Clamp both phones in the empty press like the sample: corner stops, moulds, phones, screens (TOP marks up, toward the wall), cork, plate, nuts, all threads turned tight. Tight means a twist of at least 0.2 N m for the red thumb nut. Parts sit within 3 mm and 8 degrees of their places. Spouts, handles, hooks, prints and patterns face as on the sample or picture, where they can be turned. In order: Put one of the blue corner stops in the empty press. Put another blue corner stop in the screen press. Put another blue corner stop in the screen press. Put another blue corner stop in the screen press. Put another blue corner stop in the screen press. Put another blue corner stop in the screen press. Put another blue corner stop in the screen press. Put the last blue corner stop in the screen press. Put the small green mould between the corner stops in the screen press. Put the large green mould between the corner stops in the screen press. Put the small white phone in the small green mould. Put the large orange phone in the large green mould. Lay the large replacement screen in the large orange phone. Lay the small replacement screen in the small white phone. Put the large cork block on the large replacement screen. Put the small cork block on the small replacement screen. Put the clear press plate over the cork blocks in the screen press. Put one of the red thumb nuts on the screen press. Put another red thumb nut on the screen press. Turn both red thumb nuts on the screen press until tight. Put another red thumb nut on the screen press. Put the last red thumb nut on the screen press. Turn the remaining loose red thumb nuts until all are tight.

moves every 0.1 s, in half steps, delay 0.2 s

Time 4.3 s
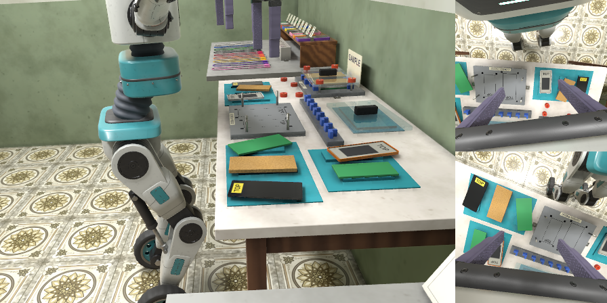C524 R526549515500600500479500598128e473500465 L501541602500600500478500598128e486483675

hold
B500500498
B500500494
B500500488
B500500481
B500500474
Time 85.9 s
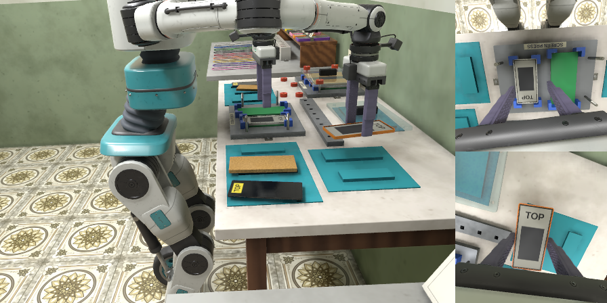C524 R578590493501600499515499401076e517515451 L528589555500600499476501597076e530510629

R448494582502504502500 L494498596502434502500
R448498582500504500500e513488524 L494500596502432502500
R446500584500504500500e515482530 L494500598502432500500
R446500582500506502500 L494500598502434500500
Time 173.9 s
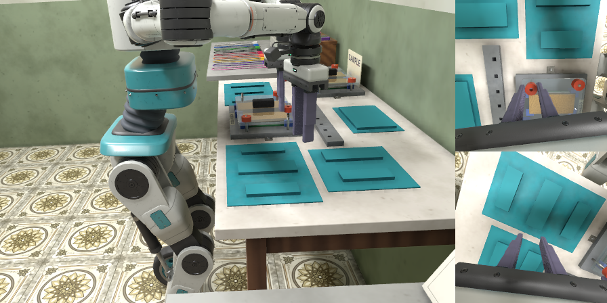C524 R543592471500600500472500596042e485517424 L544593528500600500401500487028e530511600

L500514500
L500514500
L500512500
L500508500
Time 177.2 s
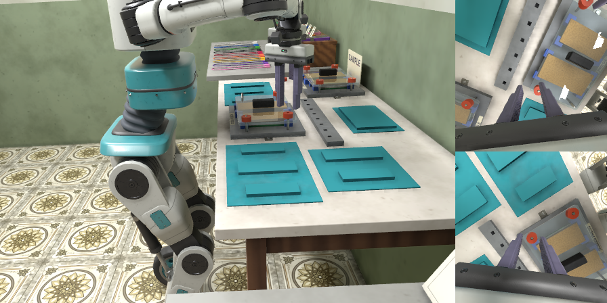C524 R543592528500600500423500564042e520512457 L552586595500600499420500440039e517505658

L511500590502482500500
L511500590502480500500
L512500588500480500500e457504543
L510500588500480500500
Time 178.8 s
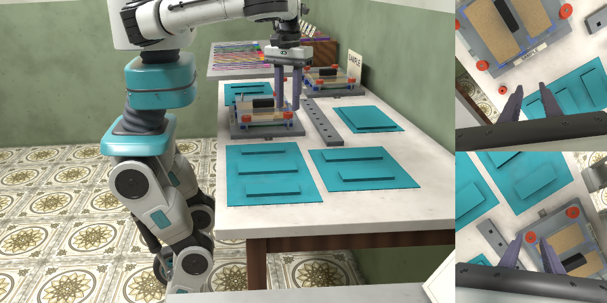C524 R543592528500600500423500564042e521512458 L561590672500600499467499406039e488514685

L510566584502482500500
L509562576500484500500
L507546555500488498500
L504528533502492498500
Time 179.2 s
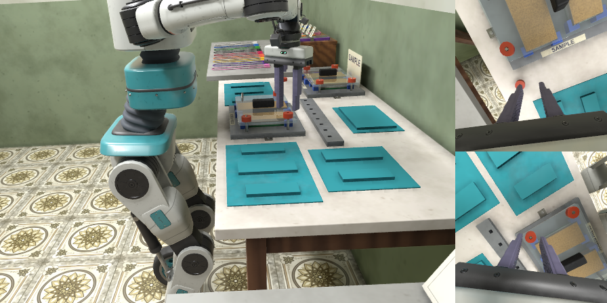C524 R543592528500600500423500564042e521512458 L563602688499600499478499402039e491519684

L502510514
L502502504
hold
hold
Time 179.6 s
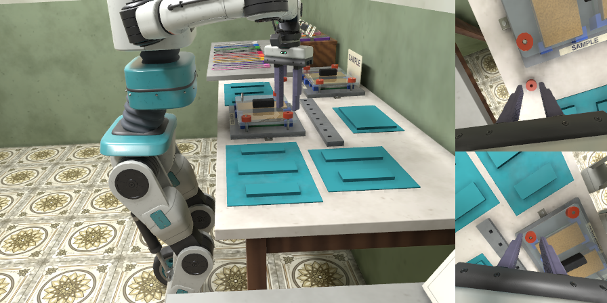C524 R543592528500600500423500564042e521512458 L564606693500600500482500402039e492520684

L500506498500500498500
L502512498
L500518498
L500522498
L500520500
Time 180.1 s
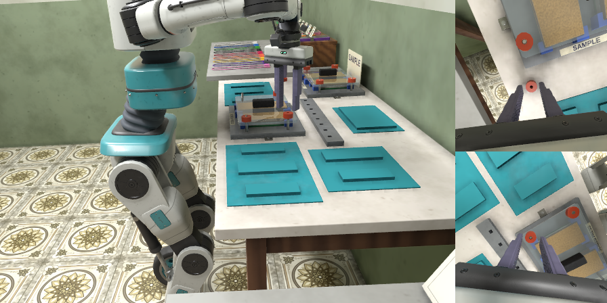C524 R543592528500600500423500564042e521512458 L564609692500600500482500402039e492521684

L500516500
hold
L502502500
hold
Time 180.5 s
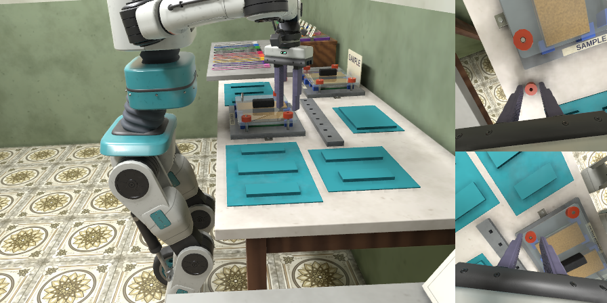C524 R543592528500600500423500564042e521512458 L564611692500600500482500402039e492522684

hold
L500500500500500500486
hold
hold
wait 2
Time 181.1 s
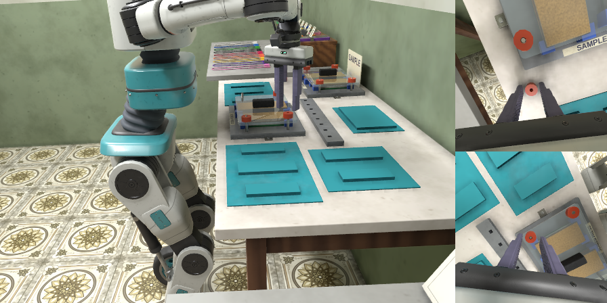C524 R543592528500600500423500564042e521512458 L564611692500600500482500402029e492522683

L500500500500500500494
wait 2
L500498500
L500488500
L498474498
L495452489500496500500
L489434476500492500500e477470509
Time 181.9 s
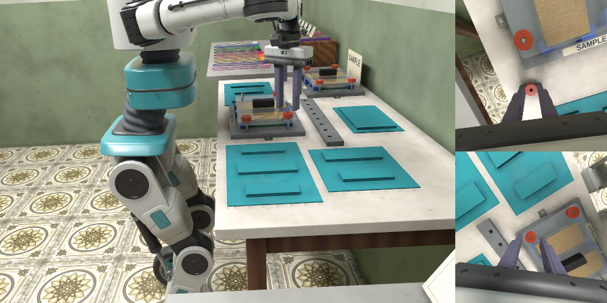C524 R543592528500600500423500564042e521512458 L564610692500600500482500402028e492522684

L477422457500484500500e466470514
L467424438498478502500
L462440427498474502500
L461460423500472502500
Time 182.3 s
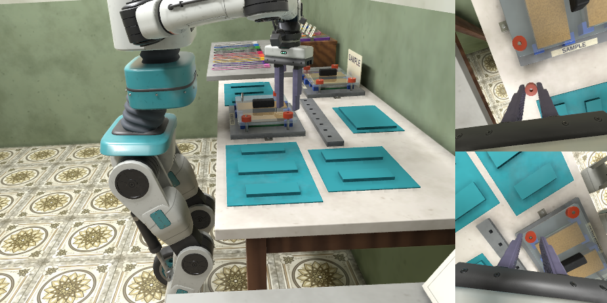C524 R543592528500600500423500564042e521512458 L560593683501600500493500400028e484516687

L461480421500470502500
L461494419498470502500
L459500419498470502500
L459502421498470502500
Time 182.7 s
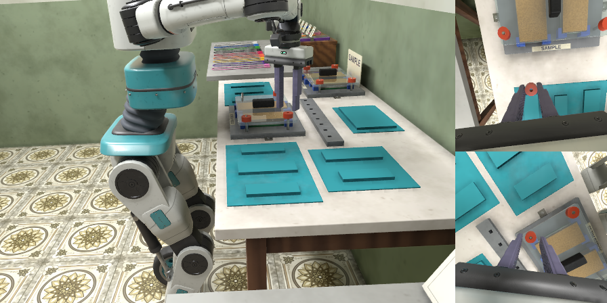C524 R543592528500600500423500564042e521512458 L551587666501600501514500401028e479516689

L461500419498470500500
L461500419498470500500e504490497
L461500421498472502500
L461500421500472502500
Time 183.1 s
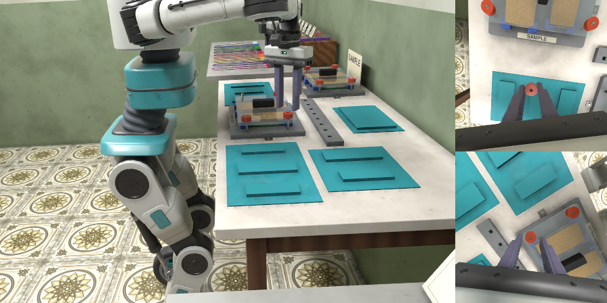C524 R543592528500600500423500564042e521512458 L542587649501600500536500407028e478516689

L459502419500470502500
L459500419498470502500
L461500421498470500500
L461500421498470500500
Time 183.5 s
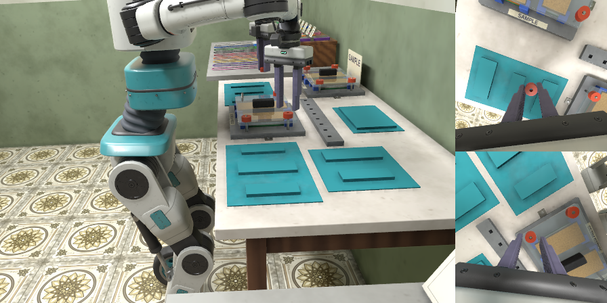C524 R543592528500600500423500564042e521512458 L533587631500600501555500417028e483513687

L461500421498470502500
L461500421498470502500e550468466
L461500421500470500500e557468459
L461500421500470500500e560474453
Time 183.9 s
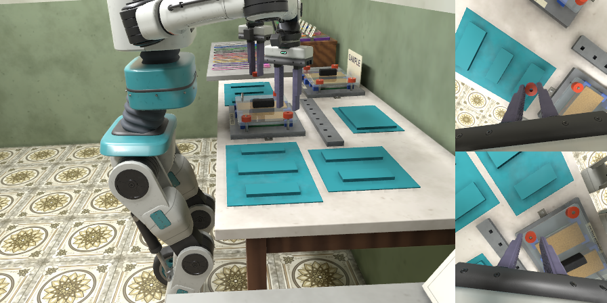C524 R543592528500600500423500564042e521512458 L525588614500600500573500431028e493508681

L461500421498470502500e559476449
L463502425498472502500e557476442
L469512440498478500500
L479524455498484500500
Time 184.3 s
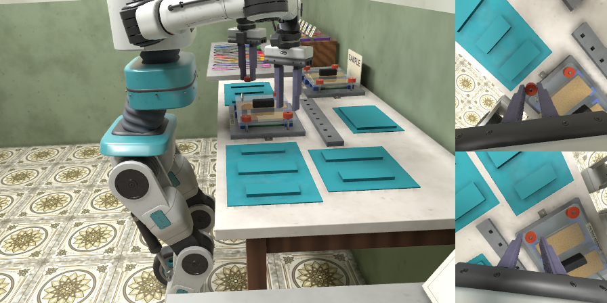C524 R543592528500600500423500564042e521512458 L517587599500600501584500446028e507502669

L491526477498490500500
L497522492
hold
hold
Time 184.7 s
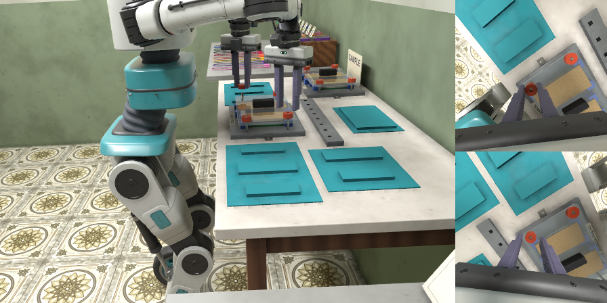C524 R543592528500600500423500564042e521512458 L513593591500600500590500456028e513503663

L500500500
hold
hold
R500504500 L500502500
R502508500502500502500 L500506500
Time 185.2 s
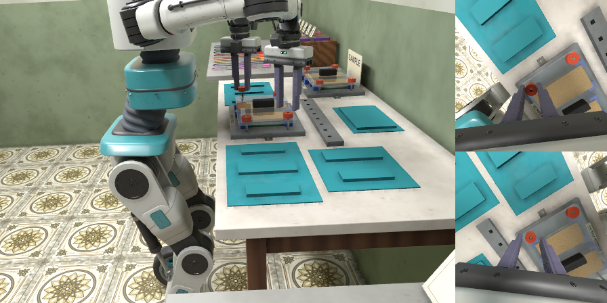C524 R543592528500600500423500564042e521512458 L513593591500600500590500455028e513503663

R502512500 L500510500
R500516500 L500514500
R500518500 L500514500
R500516500 L500516500
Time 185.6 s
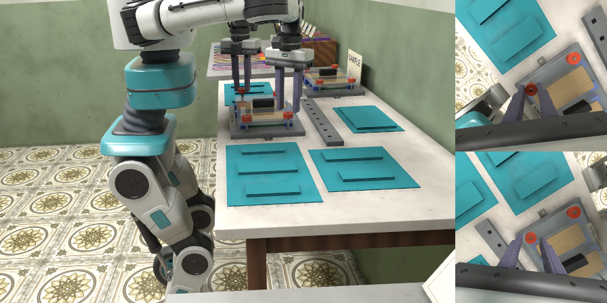C524 R543594528499600501423499564042e521514458 L513595591500600500589500455028e513504662

R500514500 L500520500
R502510500 L500522500
hold
hold
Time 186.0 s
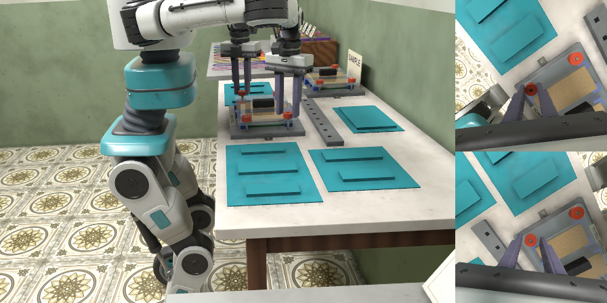C524 R544597528499600501423499564042e521515458 L513598591500600500589500455028e514506662

hold
R500500500
R500500500500500500483
hold
hold
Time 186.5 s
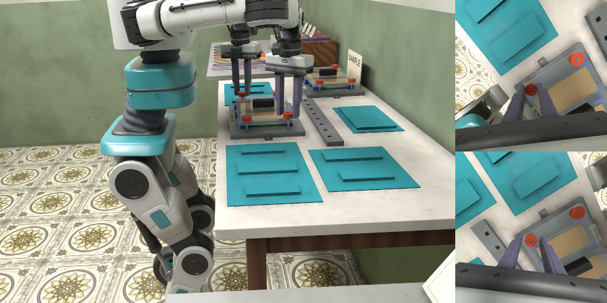C524 R544597528499600501423499564042e521515458 L513598591500600500589500455028e514506662

hold
R498500500500506500500 L500500498500508500500
R498502500500546500495 L500500498500546500500
R498502500500588500500e500492502 L500502498498586500500e498496500
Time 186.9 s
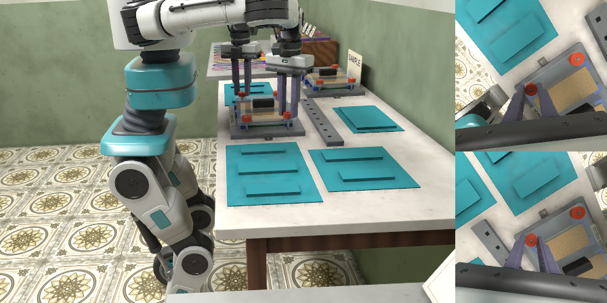C524 R544597528499600501427499569028e521515458 L513598591500600500586500449028e514506662

R498502500500606500500 L500502498500606500500
R498504500500610500500 L500502500500612500500
R498504500500610500500 L500502500500612502500
R500504500500610500500e500492502 L500502500500612500500e500502500
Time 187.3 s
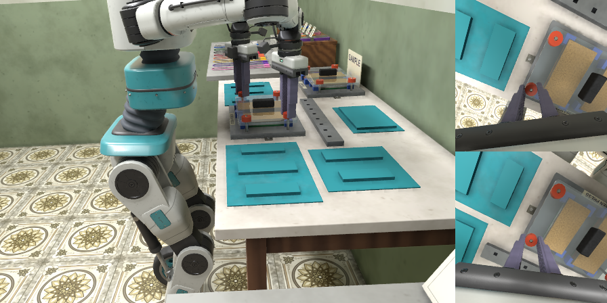C524 R544597528500600501488499599028e521514458 L513598591500600500535500407028e514506662

R500504500500610500500 L500502500500612500500
R500504500500612500500 L500502500500612502500
R500504500500612500500 L500502500500610502500e500500500
R500504500500610500500 L500502502500610500500
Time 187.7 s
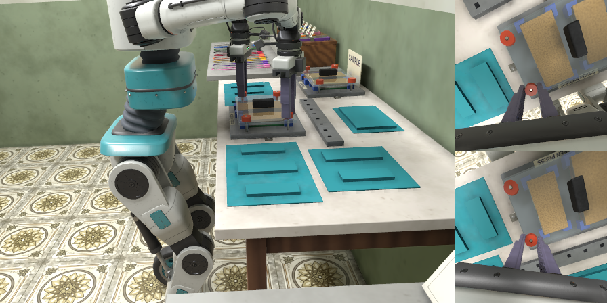C524 R544597528501600501573499569028e521513458 L513598591500600500445500416028e514507662

R500504500500610500500e501490506 L500502502500610500500
R500504500500610500500 L500504502502610500500
R500504500500610500500 L500504502502612500500e502498498
R500504500500610500500 L500504502502612500500
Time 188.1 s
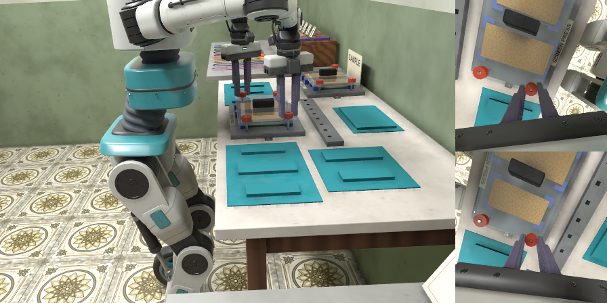C524 R544597528501600500600499493028e521511459 L513598590500600500401500484028e515507662

R500504500500612500500 L502504502502610500500
R500504500500612500500e501490506 L502504502500610500500e500498498
R500504500500610500500 L502504502500610500500
R500504500500610500500 L502504502502610500500
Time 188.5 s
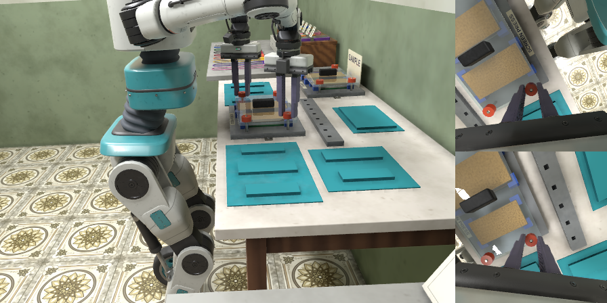C524 R544598528501600500562499421028e521510459 L513598591500600500422500562028e514506662

R500504500500610500500 L502504502500610500500
R500504500500610500500 L504504502500610500500e500500498
R500504500500612500500 L504504500500612498500
R500504500500612500500e499486506 L504504500500612498500
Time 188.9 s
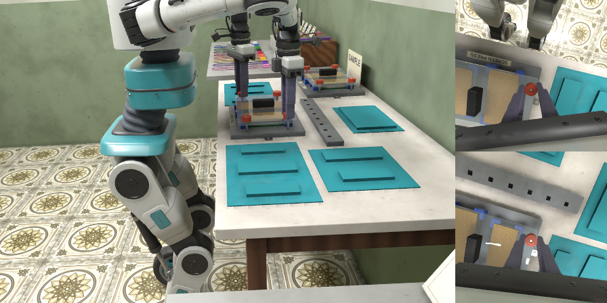C524 R544598528500600499494499400028e521508460 L513598591500600500483500599028e514507662

R500504500500610500500 L504504500500610500500
R500504500500610500500 L504504500500610500500e500498498
R500504500500610500500 L504504500500610498500
R500504500500604500500 L502504498500602498500
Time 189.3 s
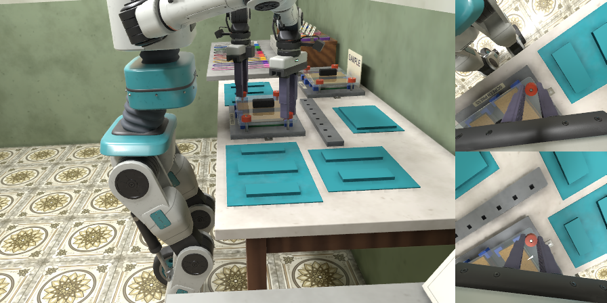C524 R544598528500600500422499437028e521506461 L513598591500600500562500579028e514506662

R500504500500564500500 L502504498500564500500
R500504500500522500500 L502504498500524500500
R500504500500504500500
hold
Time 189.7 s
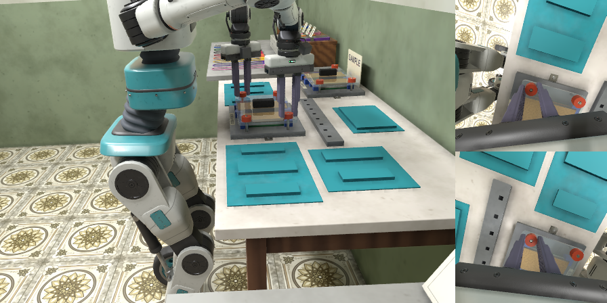C524 R544598528499600500402499482028e521505461 L513598591500600500592500540028e514507662

hold
R498504500500498500511 L502504498500498500510
hold
hold
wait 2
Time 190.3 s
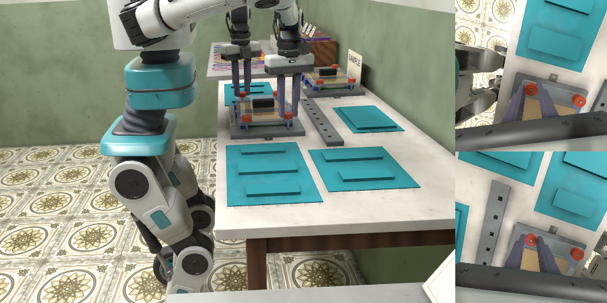C524 R543598528499600500402499483039e521505461 L513598591500600500592500540038e515507662

hold
R502500500500492500500 L500498500500492500500
R502500498500454500500 L500498500500454500500e500496500
R500500500500412500500 L500500500500412498500
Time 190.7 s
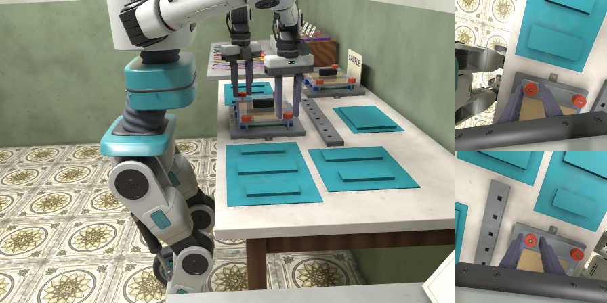C524 R543598528499600500402499480039e521506461 L513598591500600500591500542038e515507662

R500500500500394500500 L500500500500394498500e500496500
R500500500500390500500e500506498 L500500500500390500500
R500500500500390500500 L500500500500390500500
R500498500500390500500 L500500500500390500500
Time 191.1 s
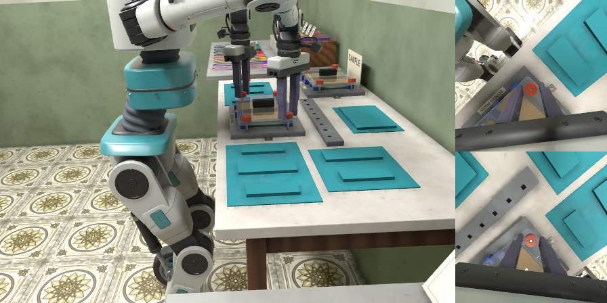C524 R544598528500600499449499414039e521507461 L513598591500600500530499595038e515506662

R500500500500388500500 L500500500498390500500e498500500
R502500500500388500500 L500500500498388500500
R500500500500390500500 L500500500500388500500
R500500500500390500500e498502498 L500500500500390500500e500498498
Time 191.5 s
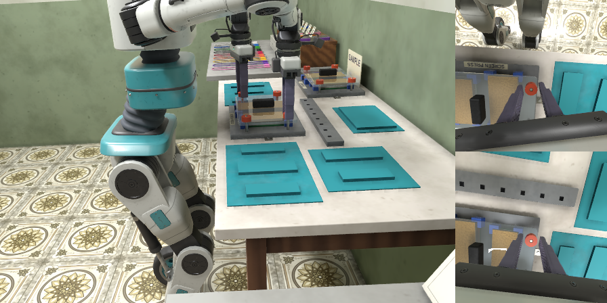C524 R544598528500600499530499404039e521509460 L513598591500600500449500586038e515507662

R500500500500390500500 L500500500500390500500
R500500500500390500500 L500500500500390500500
R500500500500390500500 L500500500500390500500e500498500
R500500500500390502500 L500500500500390500500
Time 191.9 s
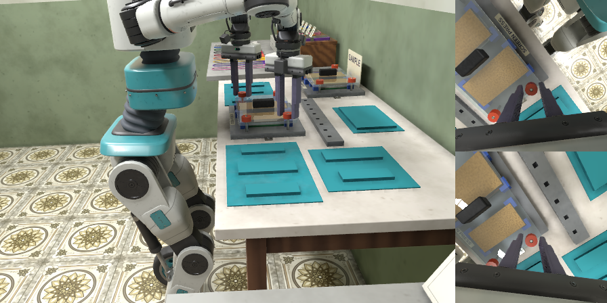C524 R544598528501600500590499457039e521510459 L513598591500600500402500521038e515507662

R500500500500390502500 L500500500500388500500e500498500
R500502500500388500500 L500500500500388500500
R500500500500388500500e498502498 L500500500500390498500e500496500
R500500500500390500500 L500500500500390498500
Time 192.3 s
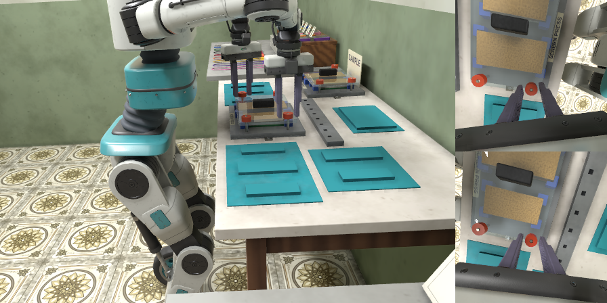C524 R544598528501600500596499528039e521512458 L513598591499600500413500450038e515507662

R500500500500390500500 L500500500500390500500
R500500500500390500500 L500500500500390500500e500498502
R500500500500390500500 L500500500500390500500
R500500500500390500500e500500502 L500500500500390500500e500498500
